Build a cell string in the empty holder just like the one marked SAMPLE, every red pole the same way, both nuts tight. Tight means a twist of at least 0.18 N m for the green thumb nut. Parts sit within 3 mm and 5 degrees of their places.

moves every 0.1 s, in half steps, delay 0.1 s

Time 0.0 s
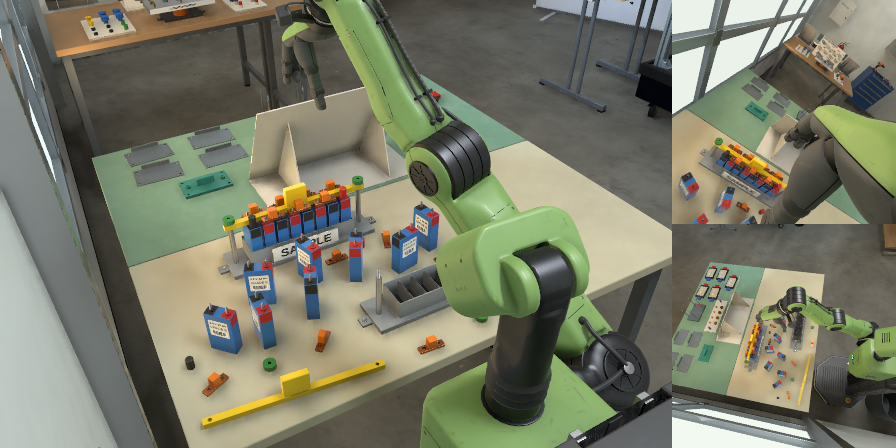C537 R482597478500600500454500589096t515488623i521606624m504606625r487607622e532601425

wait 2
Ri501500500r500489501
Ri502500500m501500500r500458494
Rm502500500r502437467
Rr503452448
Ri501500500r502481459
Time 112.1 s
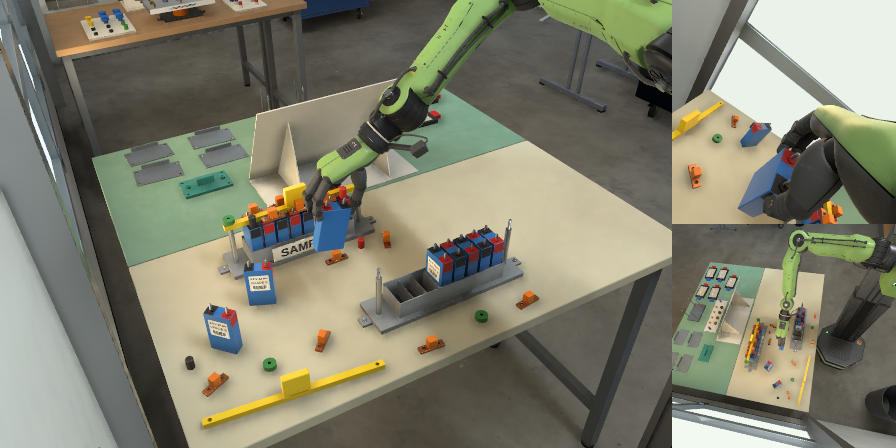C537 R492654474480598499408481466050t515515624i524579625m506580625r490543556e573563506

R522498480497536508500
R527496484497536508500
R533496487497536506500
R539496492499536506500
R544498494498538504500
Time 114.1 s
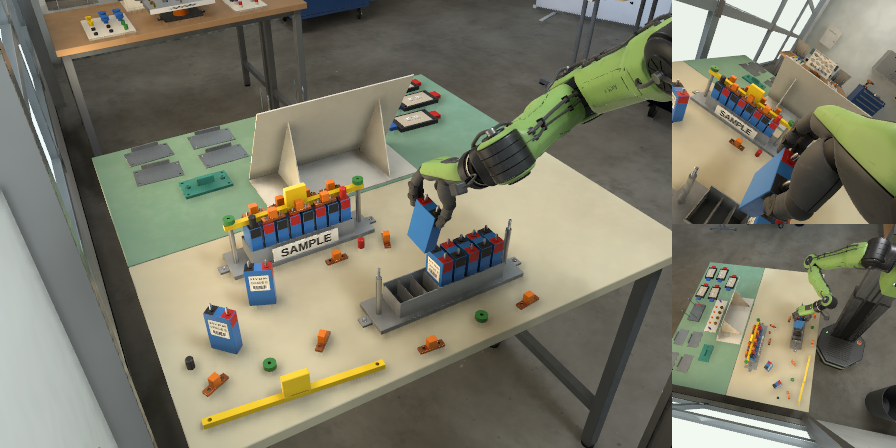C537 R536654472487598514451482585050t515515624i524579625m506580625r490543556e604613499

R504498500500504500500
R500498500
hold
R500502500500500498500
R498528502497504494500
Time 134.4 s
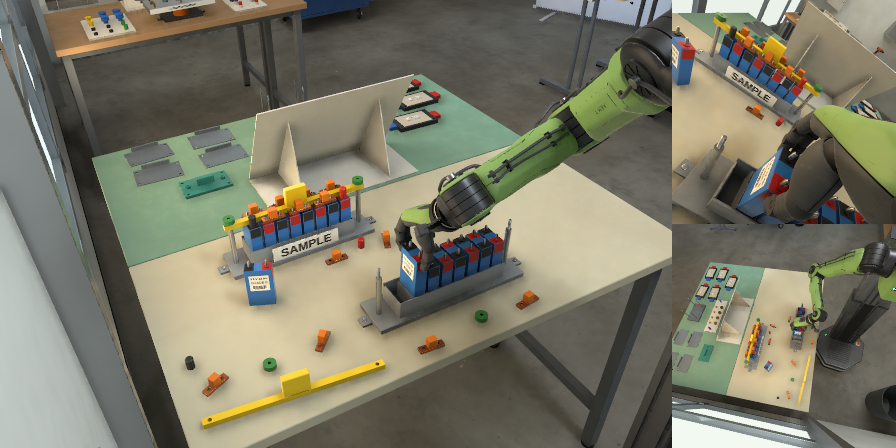C537 R529681471497600503456496590050t515515624i523580625m506580625r490542556e603624490

R500508500
R500508500
R500510500498500500500
R500510500
R502510500498500500500
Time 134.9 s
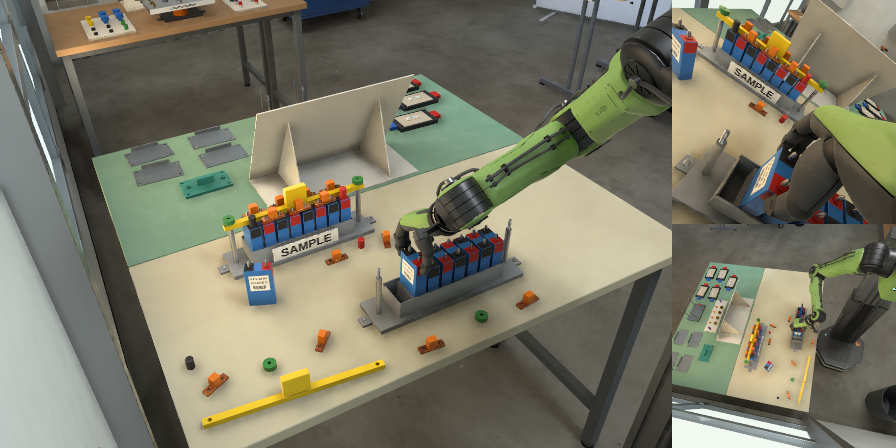C537 R529684471498600501455498590050t514515624i524580626m506580625r490543556e603624489

R500510500
R500510500498500498500
R500510498
R500510500
R500510500498500500500
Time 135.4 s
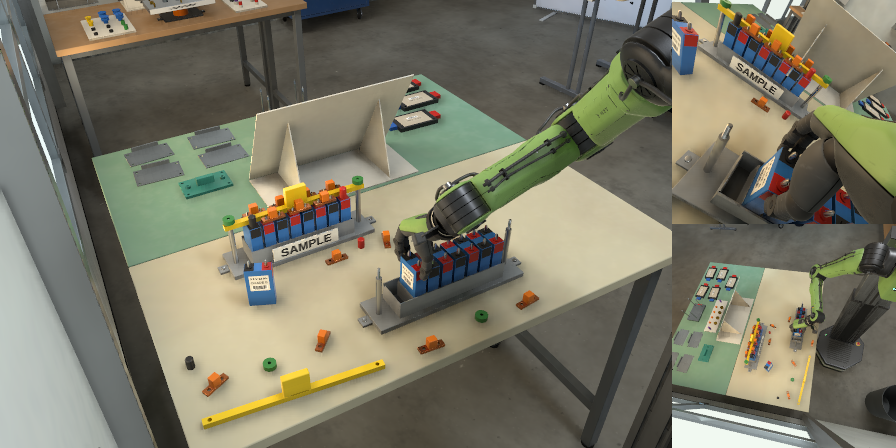C537 R529687472499600500456500590050t514515624i524580626m506580625r490543556e604626488

R500508500
hold
R502500498
hold
hold
R500502498t502524495i499487498m500488498
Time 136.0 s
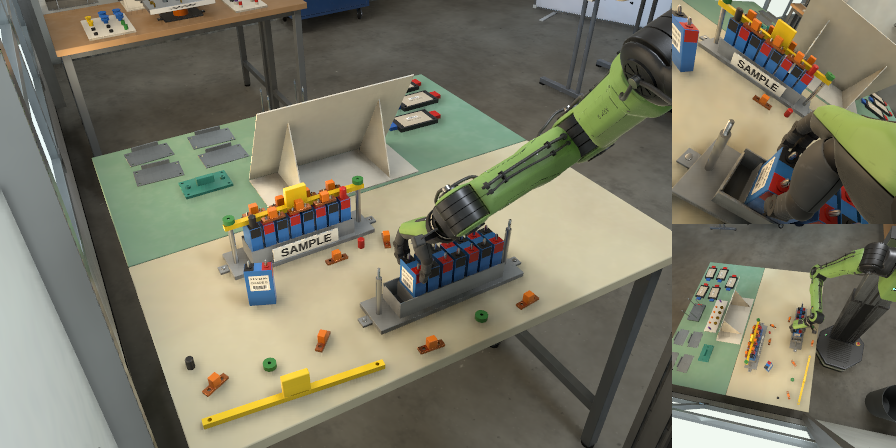C537 R529689472499600499456500590050t514515624i524580626m506580625r490543556e604626487

Rt501508499i500496499m500496499
Rt500499500i500501500m500501500
Rt500498500i500502500m500502500
Rt500497500i500503500m500503500
Rt500497500i500504500m500504500
Rt500488500i500511500m500511500r500498504
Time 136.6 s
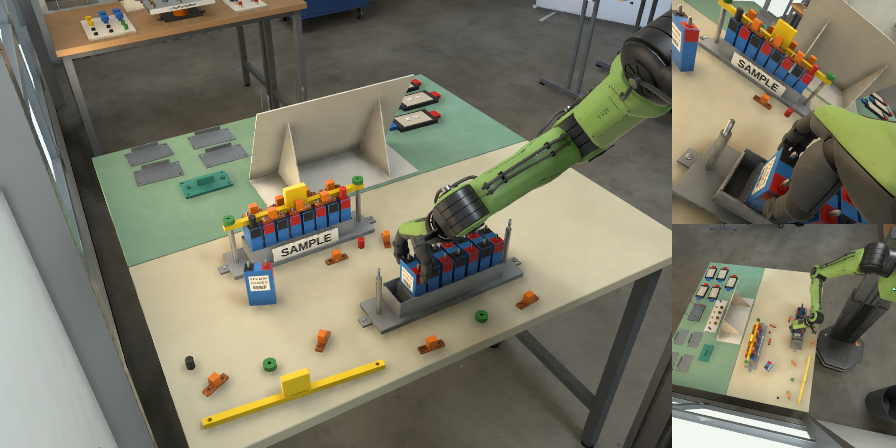C537 R529689472499600499456501590056t514512624i524582625m506583625r490543556e604626487

Rt501490500i500508500m500508500r500499505
Rt501494500i500504500m500504500r500499505
Rr500499505
R500498500r500499504
R502488500502500500500t500501500r500499503
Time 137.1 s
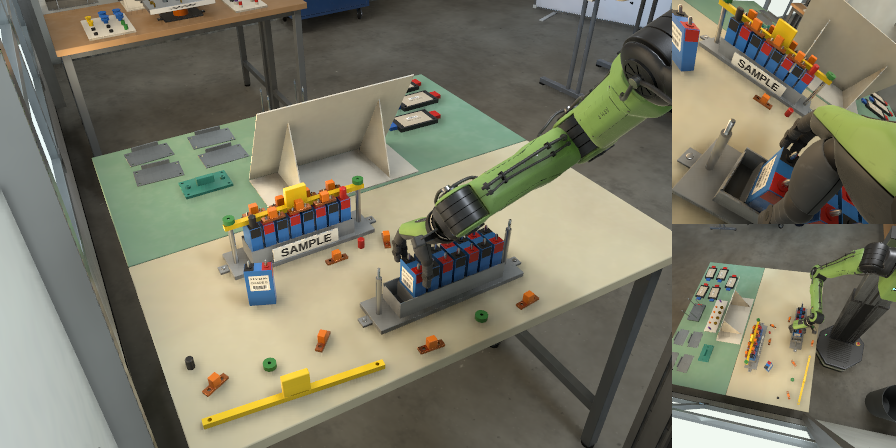C537 R529689472499600499456501590075t515501624i524591626m506592625r490541562e604626487

R502476500504500502500
R500454498506500503500
R498436498511500505500r500500501
R488434503511490507500
R477442508511480511500
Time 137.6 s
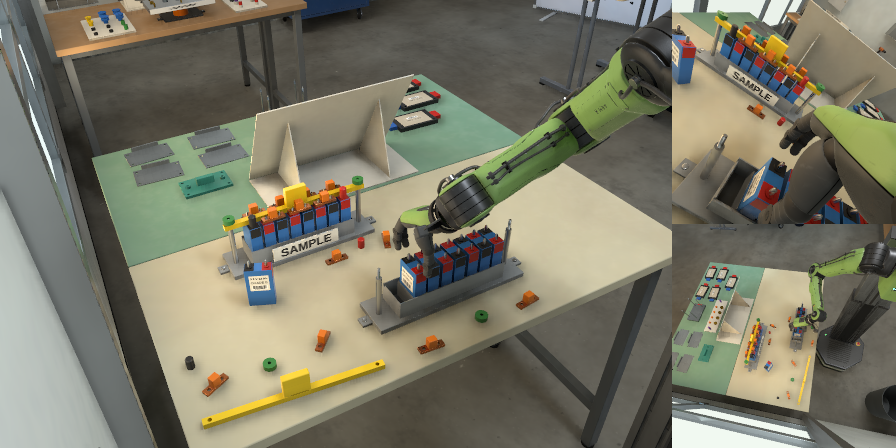C537 R529680472496600503456495589074t515502624i524591626m506592625r490540566e602623491

R467464513507472513500
R459482516503468512500
R455492518501466510500
R451490516501466510500
R447488515501466508500
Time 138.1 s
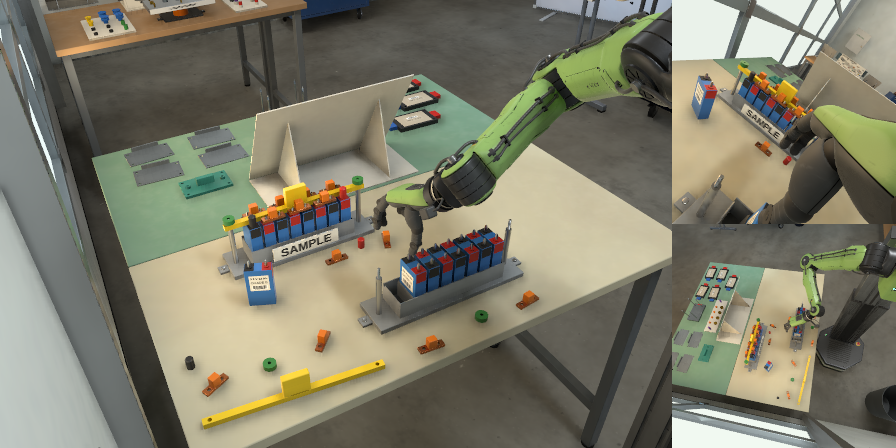C537 R519671475484599507436485575074t515502624i524591626m506592625r490540566e595605502

R443486513499464506500
R437482514499464506500
R427478511498464502500
R418474507500464500500
R412470504500466498500
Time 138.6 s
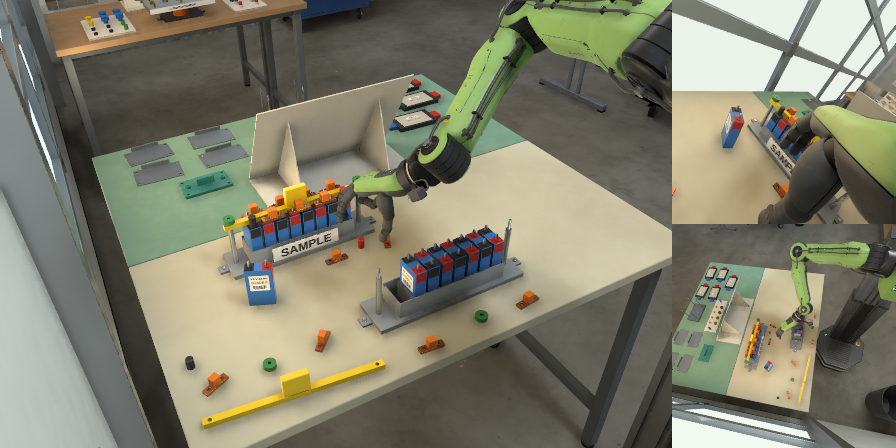C537 R503667479477597500416481550074t515502624i524591626m506592625r490540566e577579508

R406466503500466496500
R404460501499466494500
R405454499499468492500
R409448498499470492500
R415440498501472492500
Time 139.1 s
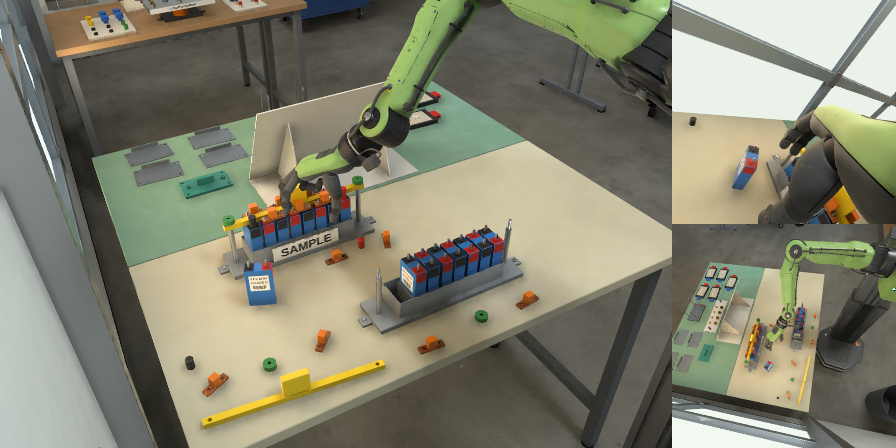C537 R478657480483598493403485521074t515502624i524591626m506592625r490540566e553557497

R421436497501474490500
R425428497501476490500
R431424494503478490500
R447432493503482492500
R463446493501486492500
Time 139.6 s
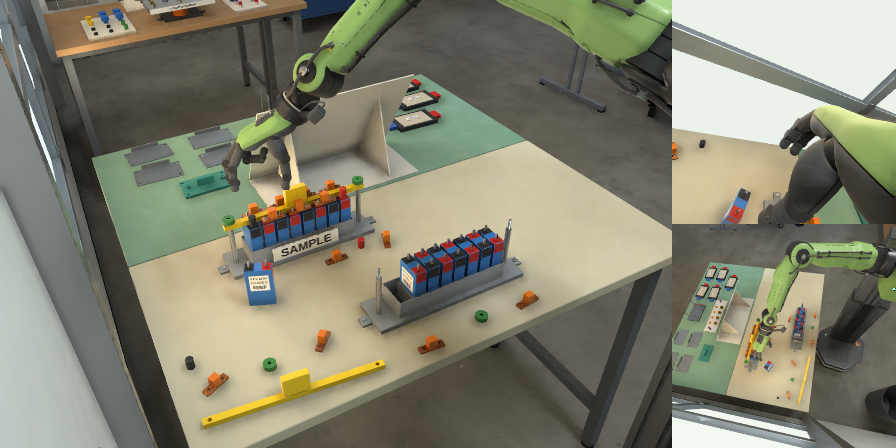C537 R457639479494599491400494497074t515502624i524591626m506592625r490540566e539546483

R482468496502492496500
R494488499
hold
hold
hold
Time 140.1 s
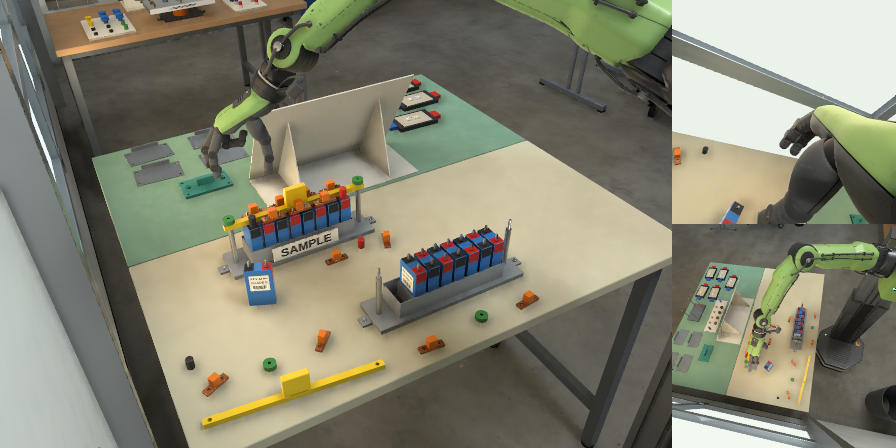C537 R452631478499600492401498490074t515502624i524591626m506592625r490540566e536543478

R500506500
R500516500e500516500
R500528500e500530500
R500538500e500540500
R498546500e498542498
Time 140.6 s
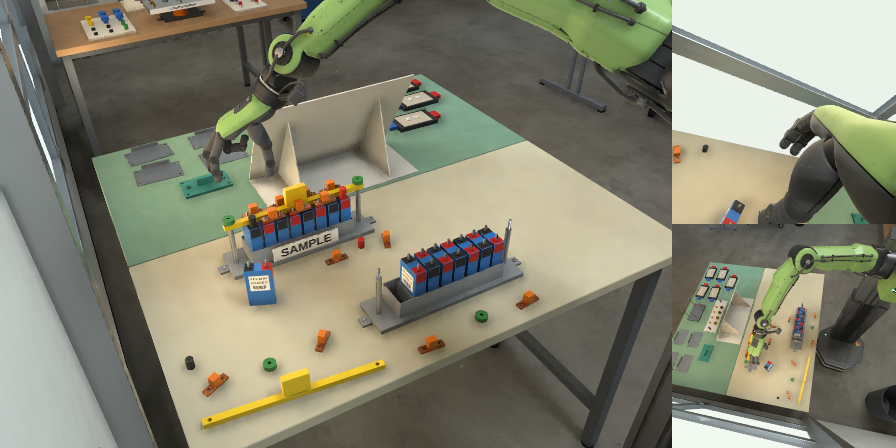C537 R452635478498600492400498490074t515502624i524591626m506592625r490540566e536547478

R500554500e496546496
R500552498e498546498
R500548498e498546498
R498548500e498546498
R498548500e498546498
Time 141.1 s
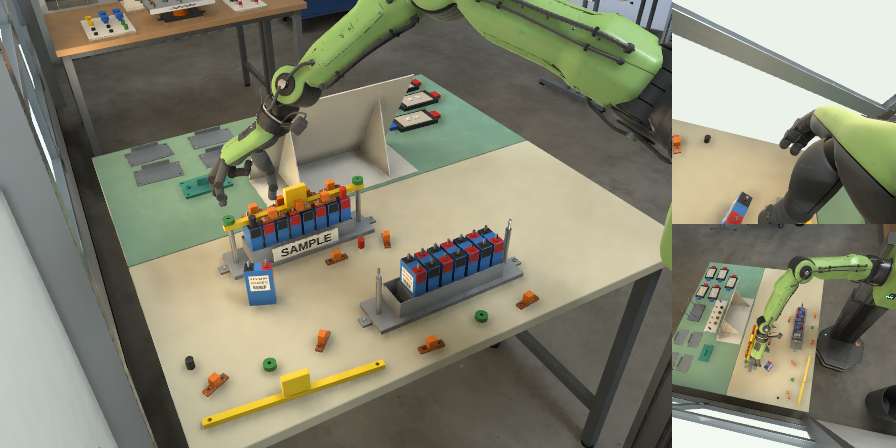C537 R452648478499600493400498491074t515502624i524591626m506592625r490540566e536559478

R498546500e500544500
R500548500e500546500
R500548500e500546500
R500544500e500544500
R498544500e500544500
